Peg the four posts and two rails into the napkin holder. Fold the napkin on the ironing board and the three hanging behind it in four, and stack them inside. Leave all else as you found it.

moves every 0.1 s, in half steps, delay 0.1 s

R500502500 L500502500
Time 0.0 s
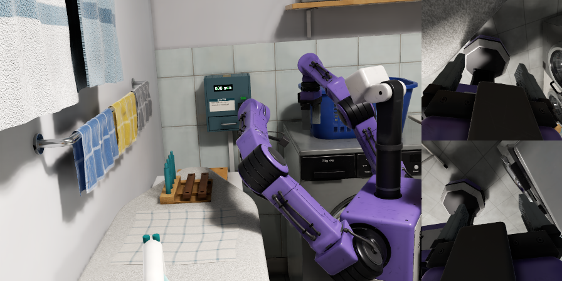C514 R586599687500600500551500586094e604572610 L527623598500600500552500586094e524584515

R500500500 L500500500
R500492500e502490501 L500492500e502488501
R500482500e502478501 L500482500e502478501
R501470498e500466500 L501470498e500466500
R503460499e502458501 L501460498e500458500
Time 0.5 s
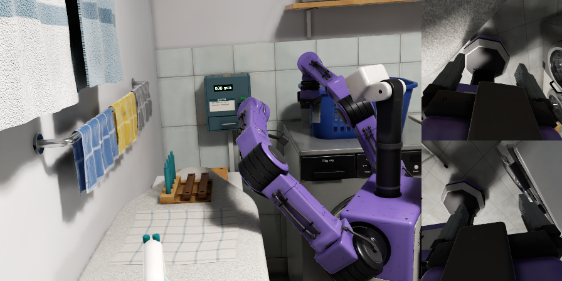C514 R586598688500600500551500586094e604571610 L527622598500600500552500586094e525583515

R500450500e503452503 L500450500e504450501
R500442500e508448507 L500440500e508446503
R500446500e507448505 L502444501e506446502
R500450500e504450501 L500452500e502448501
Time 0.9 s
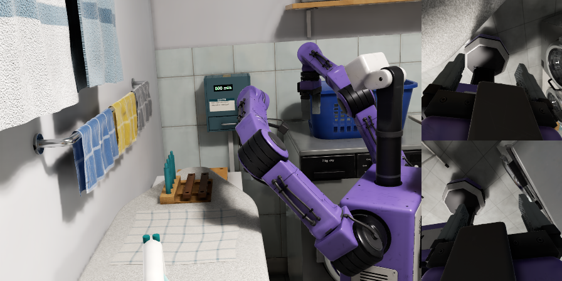C514 R586588687500600500551500586094e604562611 L527612598500600500551500586094e525574515

R500454500e500450500 L500456500e500450500
R500454500e500450500 L500456500e500450500
R501454498e502450501 L500452500e502448501
R501452498e502450501 L501450498e502448501
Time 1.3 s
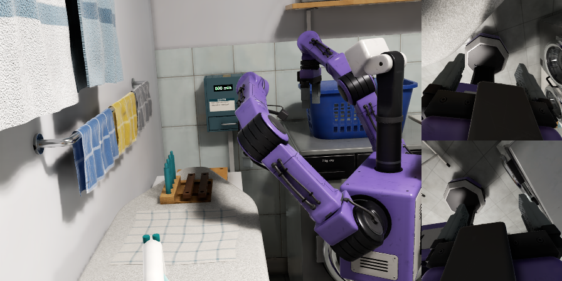C514 R586579688500600500551500586094e604553611 L527602598500600500551500586094e525565515

R500454500e502450501 L501452498e502450501
R500452500e501450503 L500452500e502450501
R500454500e502450501 L500456500e502450501
R500452500e502450501 L500454500e502450501
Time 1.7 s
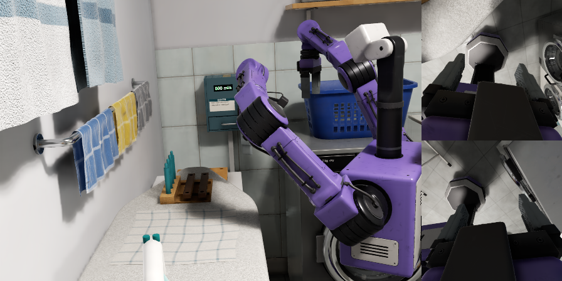C514 R586570687500600500551500586094e604544611 L527593598500600500551500586094e525556515

R500456500e500450500 L500456500e500450500
R500452500e502450501 L500452500e502448501
R500452500e502450501 L500452500e502448501
R500452500e502450501 L500452500e502448501
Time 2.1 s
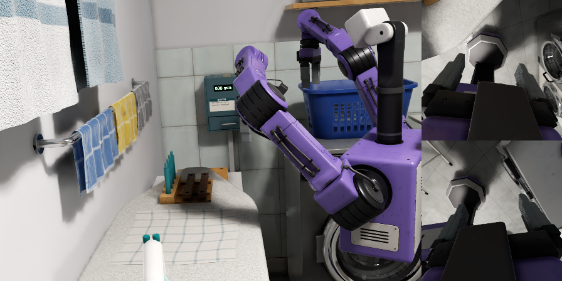C514 R586560688500600500551500586094e604535611 L527584598500600500551500586094e525547515

R501454498e500450500 L501454498e500450500
R501456498e500450500 L500454500e500450500
R500454500e502450501 L500454500e502450501
R500454500e502450501 L500454500e502450501
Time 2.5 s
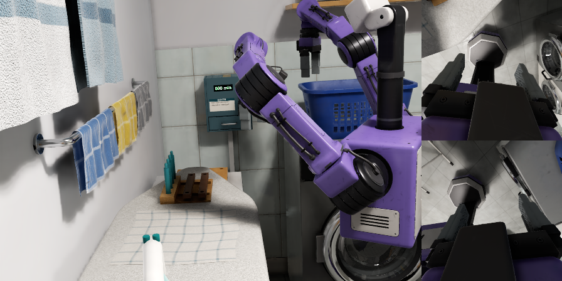C514 R586551687500600500551500586094e604526611 L527575598500600500551500586094e525538515

R502454501e502450501 L500454500e502450501
R501458498e498452499 L501458498e500452500
R501464498e495454496 L501464498e496454499
R500476500e495464496 L501476498e496466499
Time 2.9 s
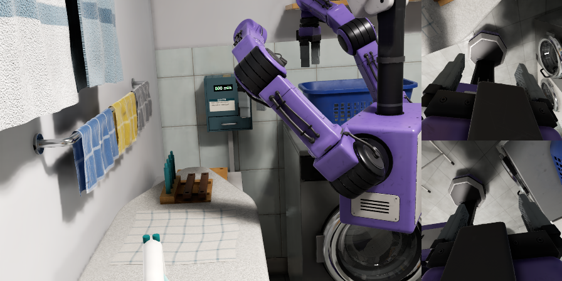C514 R586543688500600500551500586094e604517611 L527566598500600500551500586094e525529515

R500488500 L500488500
hold
hold
hold
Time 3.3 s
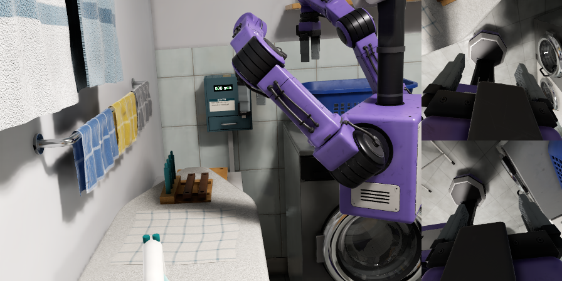C514 R586539687500600500551500586094e603512610 L527563598500600500552500586094e524525515

hold
hold
B500500496
B500500487
B500500474
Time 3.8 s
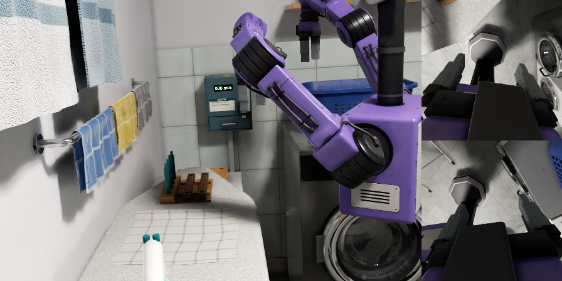C514 R586539687500600500552500586094e604512610 L527563598500600500552500586094e524525515

R504502501 B500500461
R506502502 L503500503 B500500450
R506502502 B500500440
B500500433
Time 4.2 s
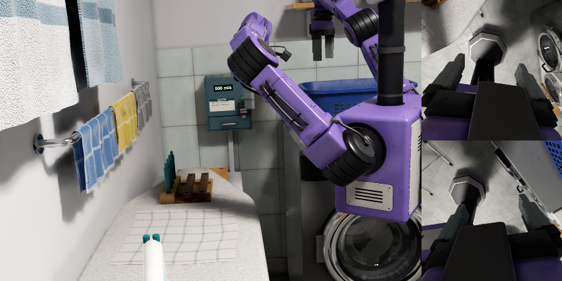C514 R601539690500600500560500580094e611512611 L533563607500600500560500580094e522525525

L502502501 B500500427
R503502499 B500500423
B500500420
B500500420
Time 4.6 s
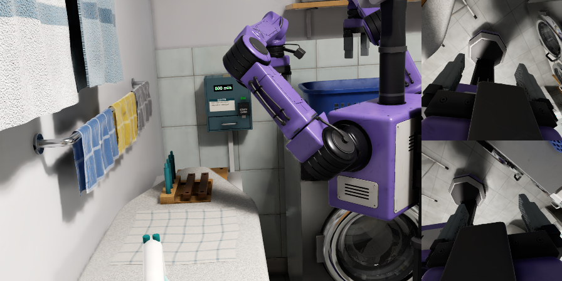C514 R632539691500600500575500566094e625512612 L548563624500600500576500566094e520525546

B500500422
B500500426
B500500432
B500500440
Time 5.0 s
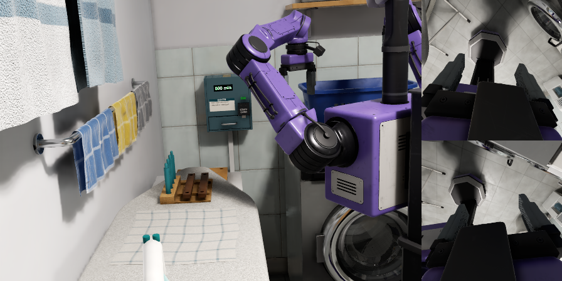C514 R665539684500600500588500547094e640512608 L568563638500600500588500547094e523525569

R498502499 B500500449
B500500460
B500500472
R496502501 L496502499 B500500484
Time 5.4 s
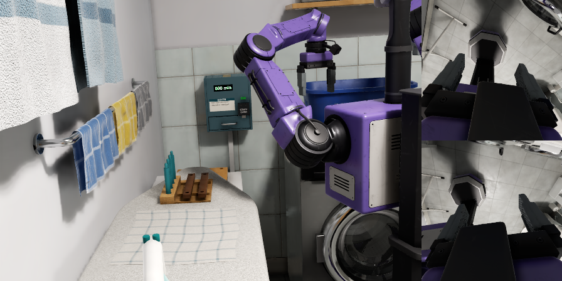C514 R686539675500600500595500532094e650512604 L583563645500600500595500532094e528525583

B503500495
B513500500
R497502503 B527500501
B541500501
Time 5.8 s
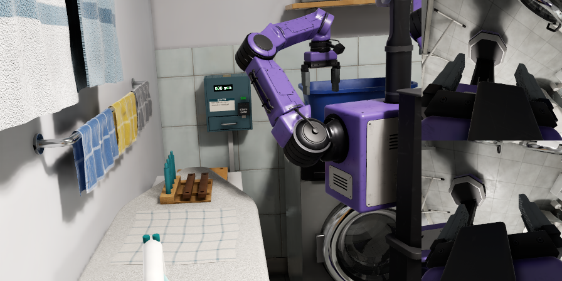C514 R689539674500600500595500530094e651512605 L585562646500600500596500530094e528525587

L496508511 B552500501
B559500500
B560500500
B556500500
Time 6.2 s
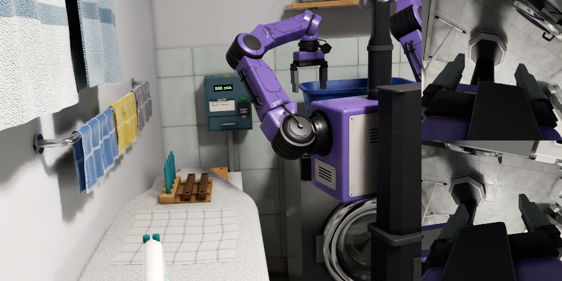C514 R684539691500600500595500530094e645512625 L580563663500600500595500530094e522525607

B548500500
B536500500
B522500500
B508500501
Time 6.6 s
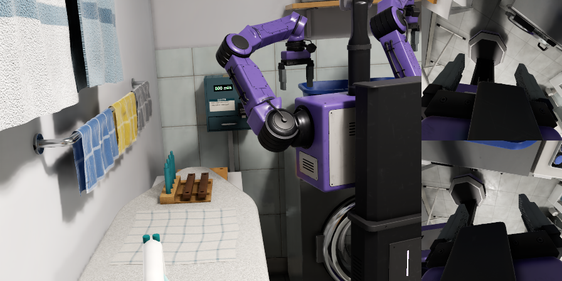C514 R677539713500600500595500530094e638512645 L573563686500600500595500530094e516525626

B500500505
B498500511
B500500519
B501500526
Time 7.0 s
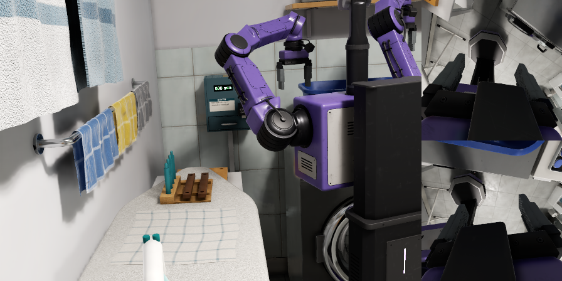C514 R675539716500600500595500531094e637512647 L571563688500600500595500531094e515525627

R494504506 B500500533
B500500538
B500500544
L499500496 B500500550
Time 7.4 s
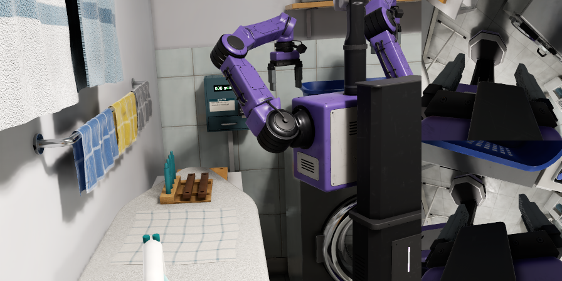C514 R662539723500600500592500540094e631512650 L562563685500600500592500540094e512525619

B500500556
B500500562
R498502499 B500500566
L499502497 B500500570
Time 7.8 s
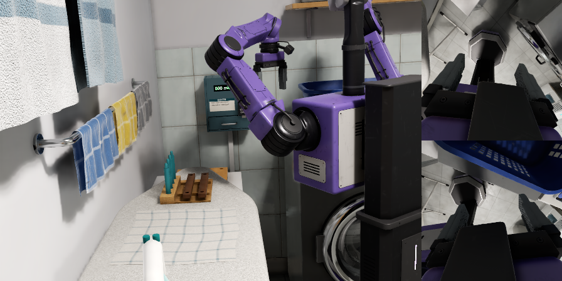C514 R639539730500600500584500554094e621512653 L547563676500600500584500554094e508525603

R499500497 B500500574
B500500578
B500500581
B500500583
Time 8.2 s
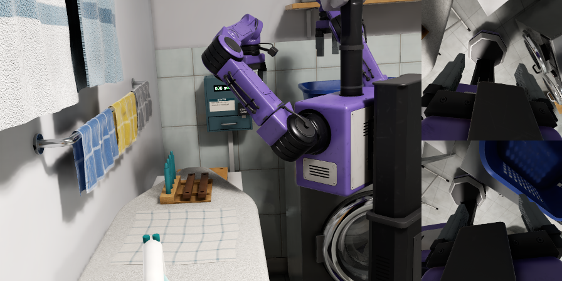C514 R608539734500600500571500571094e607512655 L529563661500600500571500571094e507525582

B500500585
R501502498 B500500586
B500500587
L501502498 B500500588
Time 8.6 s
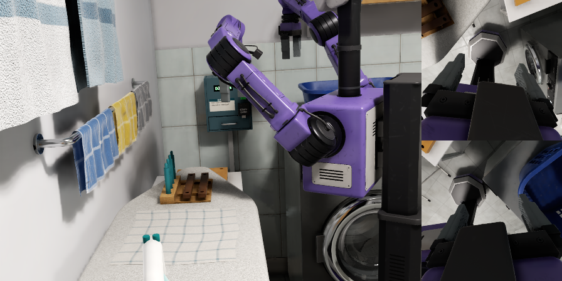C514 R572539730500600500551500586094e590512653 L513563640500600500551500586094e511525558

B500500588
B500500587
B500500585
B500500583
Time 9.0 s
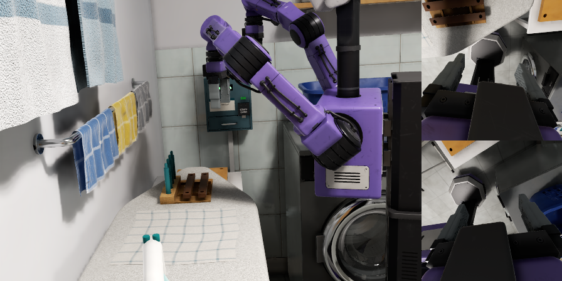C514 R536539717500600500528500596094e574512647 L503563615500600500528500596094e522525534

B500500581
B500500578
B500500574
B500500570
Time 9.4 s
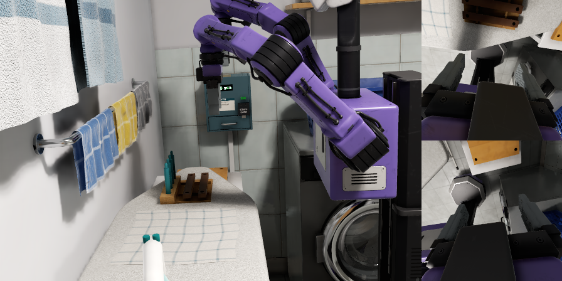C514 R511539700500600500507500600094e561512638 L499563593500600500507500600094e537525516

B500500566
B500500561
B500500555
R501502503 B500500550
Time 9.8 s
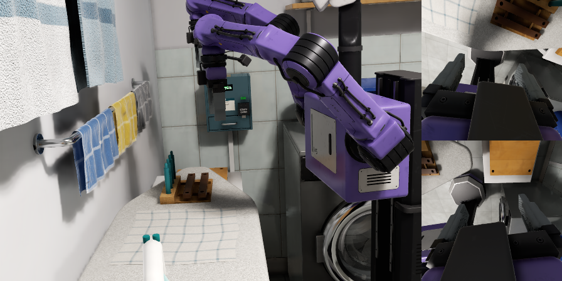C514 R490539678500600500487500599094e552512628 L501563571500600500487500599094e552525504

L499502502 B500500544
B500500538
B500500532
B500500525
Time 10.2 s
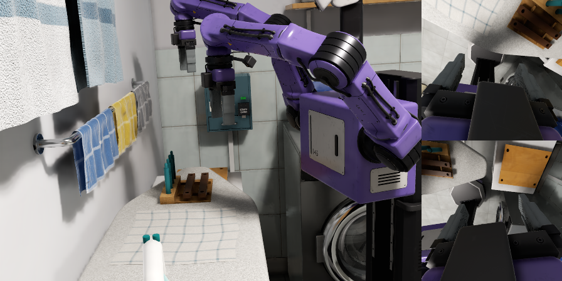C514 R477539659500600500471500596094e547512621 L504563555500600500472500596094e563525498

R502504501 L501502503 B500500518
R503504503 B500500511
hold
hold
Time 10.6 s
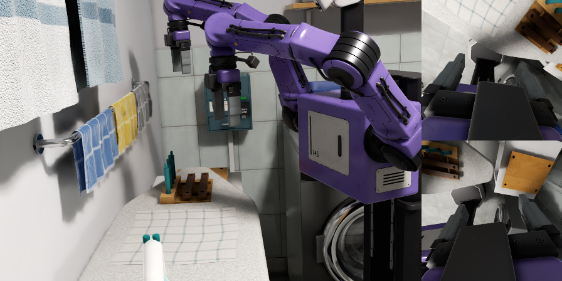C514 R474539652500600500466500594094e545512617 L506563550500600500466500594094e569525496

hold
R500502500
hold
L500502500
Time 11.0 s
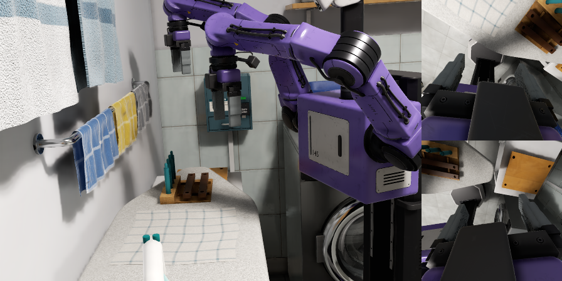C514 R474539652500600500466500594094e545512617 L506563550500600500466500594094e569525496

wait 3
L495502496499498504500
L486504491499496508500
L474504484499494515500
L463504479498492523500
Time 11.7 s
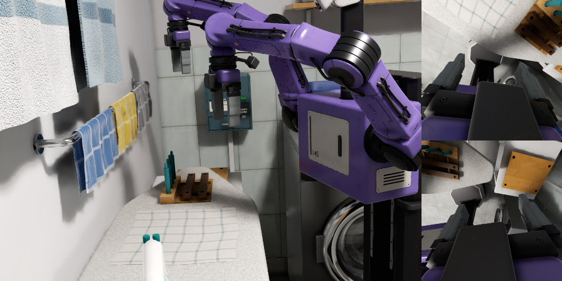C514 R474539652500600500466500594094e545512617 L506563549499600500465500594094e569525496

L450502472498490529500
L442500467498488535500
L430494463500486542500e515502476
L425488461502486549500e520502473
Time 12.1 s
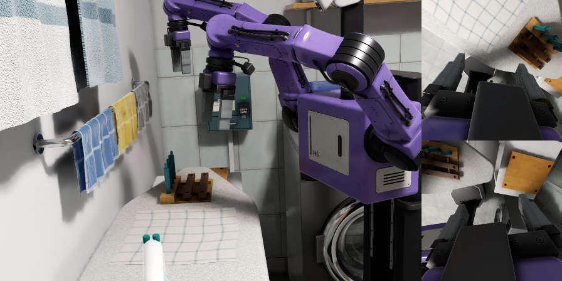C514 R474539652500600500466500594094e545512617 L497563544482598498460494591094e570526492

L418478461506486555500e522506467
L416468460509486558500e521512463
L417456465514488562500e524512462
L419446470519492566500e527514459
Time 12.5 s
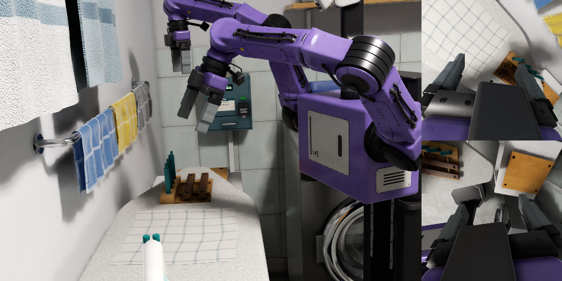C514 R474539652500600500466500594094e545512617 L484560538455589498456480588094e573527486

L429434480524496570500e530518455
L441424488528502571500e531520454
L457412496530510572500e535522453
L472388490528514578500e544520454
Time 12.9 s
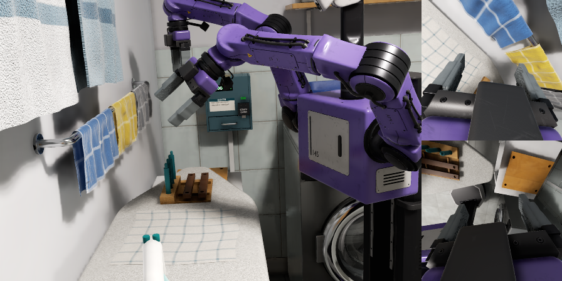C514 R474539652500600500466500594094e545512617 L469548533420559506468449580094e578530479

L491362478520516583500e553516457
L516350472509520584500e560512462
L543360481498526578500e561512464
L564388499490534566500e562514467
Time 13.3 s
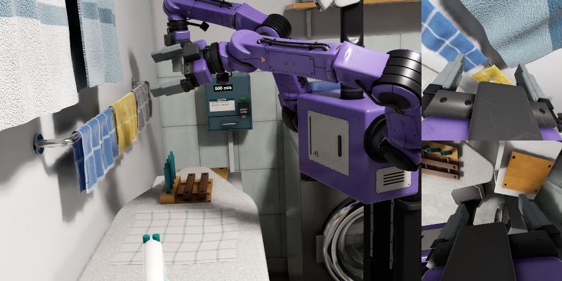C514 R474539652500600500466500594094e545512617 L465528530403519518501432574094e587533471

L580422515482540553500e559516470
L586462526474544538500e559520472
L588500526467542522500
L584538521459538509500e555524477
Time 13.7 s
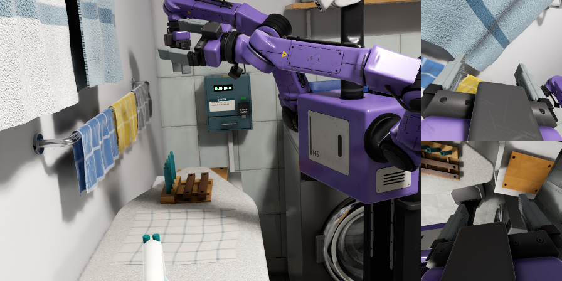C514 R474539652500600500466500594094e545512617 L479508531411481542546449573094e598536465

L574564511454530497500e552526478
L563588496451520487500e547526480
L548602477452510479500e544526483
L538608458454500475500e541528485
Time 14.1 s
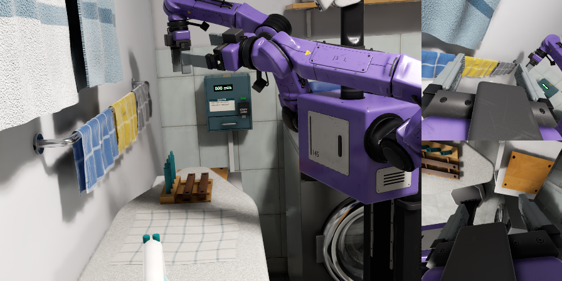C514 R474539652500600500466500594094e545512617 L492515534422491562561467572094e608541461

L528604444456492474500e536528487
L521596433460484475500e532528488
L514588424464478477500e529524491
L510576421467472480500e526522492
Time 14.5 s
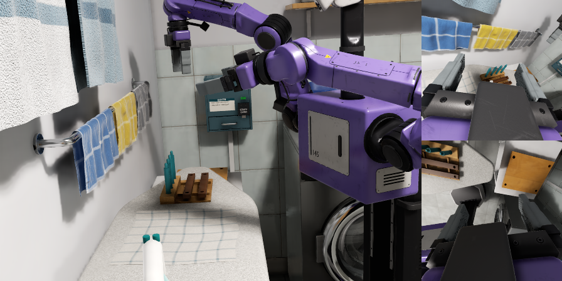C514 R474539652500600500466500594094e545512617 L499536524422524558555482582094e615547458

L508562422472470484500e521520495
L506548428475472487500e517516495
L505538436480474491500e514514496
L504528446486478493500e510510497
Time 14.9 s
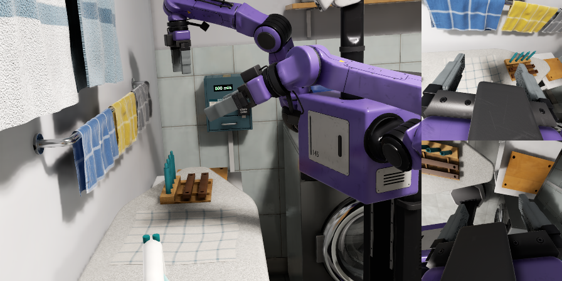C514 R474539652500600500466500594094e545512617 L501548510417541538538493592094e619552456

L504520457489482496500
L502514471492488497500
L501508485
hold
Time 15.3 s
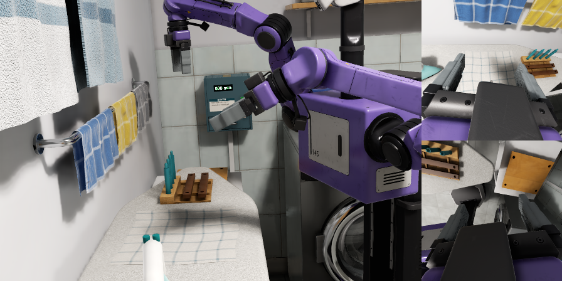C514 R474539652500600500466500594094e545512617 L501552502415546525528499596094e621554456

hold
hold
Re506496513
Re512490521
R499506496500498500460e517488523
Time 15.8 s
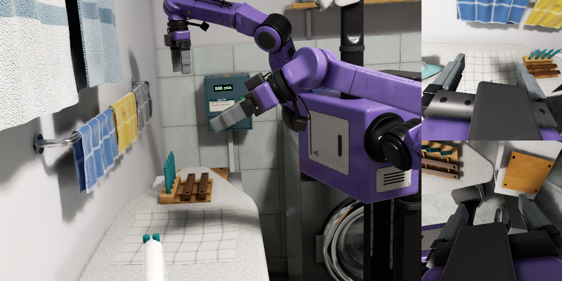C514 R474539652500600500466500594094e545512618 L501552501415547523526500597094e621554456

R496530475500494500460
R489558452500488500460
R485576433500484500481
R483580428500482500500e513508469
